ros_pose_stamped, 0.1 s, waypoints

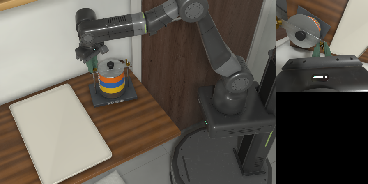R 645 -50 166, -1 0 -100, 73 68 -1, 13. Base. Camera 596 1022 1140, -8 -68 -73, -99 13 -1
pose: {position: {x: 0.6453, y: -0.0498, z: 0.1657}, orientation: {x: -0.400, y: -0.917, z: 0.002, w: 0.003}}
gripper: {position: 0.0134}
base: {forward: 0.0000, left: 0.0000, turn_left: 0.000}

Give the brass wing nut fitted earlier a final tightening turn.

pose: {position: {x: 0.6454, y: -0.0494, z: 0.1662}, orientation: {x: -0.576, y: -0.817, z: 0.000, w: 0.000}}
gripper: {position: 0.0000}
base: {forward: 0.0005, left: -0.0001, turn_left: 0.001}
